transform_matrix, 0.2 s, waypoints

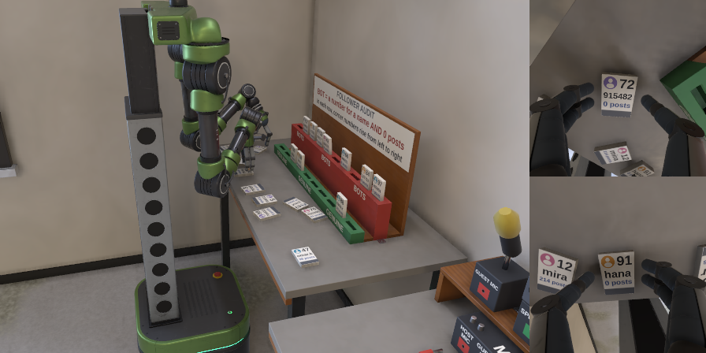R 288 96 47, 0 0 -100, 0 -100 0, 65, tips 0 -41 145, 12 41 147, -12 41 147. L 413 335 47, 0 0 -100, 67 -74 0, 66, tips 0 42 145, 12 -41 147, -12 -41 147. Base. Camera -157 -1624 824, 26 86 -43, 96 -29 1
right matrix: 1.000 0.001 0.004 0.288 0.001 -1.000 -0.005 0.096 0.004 0.005 -1.000 0.047; gripper: 0.065; thumb: 0.000 -0.041 0.145; index: 0.012 0.041 0.147; middle: -0.012 0.041 0.147
left matrix: 0.743 0.669 0.004 0.413 0.669 -0.743 0.004 0.335 0.005 0.000 -1.000 0.047; gripper: 0.066; thumb: 0.000 0.042 0.145; index: 0.012 -0.041 0.147; middle: -0.012 -0.041 0.147
base: 0.000 0.000 0.000

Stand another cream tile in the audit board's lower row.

right matrix: 1.000 0.001 0.002 0.288 0.001 -1.000 -0.004 0.096 0.002 0.004 -1.000 0.045; gripper: 0.066; middle: -0.012 0.042 0.147
left matrix: 0.743 0.669 0.003 0.413 0.669 -0.743 0.005 0.335 0.005 -0.002 -1.000 0.046
